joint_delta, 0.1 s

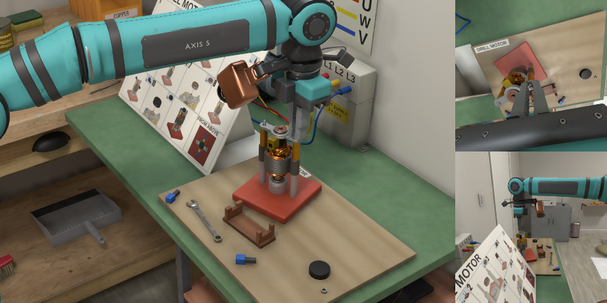R joints 5 6 83 0 92 166, 712 -54 182, 0 0 -100, 17 -99 0, 9. Camera 175 -961 853, 33 76 -56, 92 -40 0

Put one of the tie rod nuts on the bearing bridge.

R500500501500499520491
